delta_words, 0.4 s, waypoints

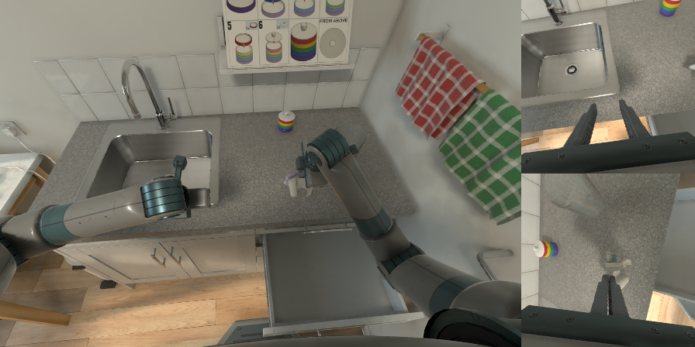R 138 603 467, -4 90 43, 7 44 -90, 4. L -196 608 366, -4 87 50, 100 0 9, 50. Base. Head -5 52. Camera 1660, 0 79 61, 100 0 0

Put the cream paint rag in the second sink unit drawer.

R right 0 open 2 L right 0 B481500500
